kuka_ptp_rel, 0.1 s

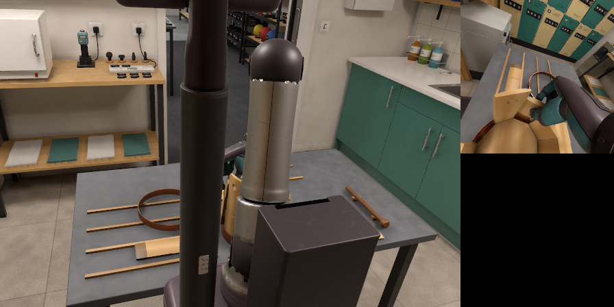R joints 20 21 -8 106 40 76 -111, 406 -51 157, -20 10 -97, 36 93 2, 2, tips 15 35 124, 16 59 125, 7 45 64, -10 42 58, -22 41 53. Torso joints 669. Base. Camera -422 251 729, 83 -30 -47, -31 -95 7

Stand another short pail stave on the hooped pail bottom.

PTP_REL {A1 -0.84, A2 -0.49, A3 0.07, A4 0.11, A5 -0.93, A6 -0.77, A7 0.89}
GRIP(0.0)
